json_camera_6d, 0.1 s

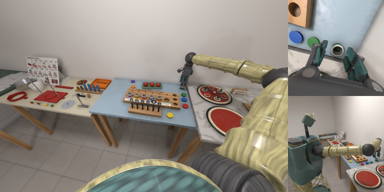R 371 -127 916, -1 75 66, 18 -65 74, 58. Base. Head -24 41. Camera 591, 0 -75 -66
{"arm": {"position": [0.371, -0.127, 0.916], "rotation": [-0.983, -0.124, 0.132, 0.181, -0.645, 0.742], "gripper": 0.058}, "base": [0.000, 0.000, 0.000], "head": [-0.420, 0.720]}

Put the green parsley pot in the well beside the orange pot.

{"arm": {"position": [0.381, -0.126, 0.927], "rotation": [-0.984, -0.119, 0.136, 0.181, -0.652, 0.737], "gripper": 0.058}, "base": [0.000, 0.000, 0.000], "head": [-0.419, 0.720]}
